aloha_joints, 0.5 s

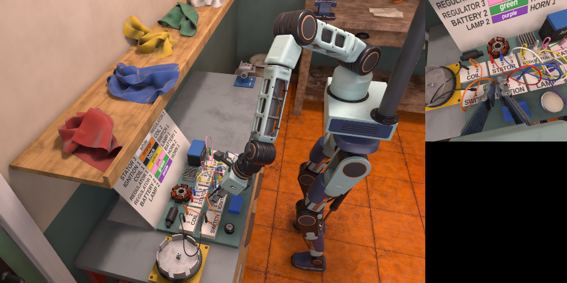R joints -44 57 23 92 -79 44 119, 440 462 880, 51 0 -86, 0 -100 0, 8. Torso joints 435. Base. Camera 244 1104 1721, 21 -72 -66, -97 -25 -3
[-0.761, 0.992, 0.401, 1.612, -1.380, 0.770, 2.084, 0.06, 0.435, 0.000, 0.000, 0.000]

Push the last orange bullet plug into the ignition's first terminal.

[-0.762, 1.004, 0.401, 1.600, -1.371, 0.774, 2.071, 0.00, 0.434, 0.000, 0.000, 0.000]
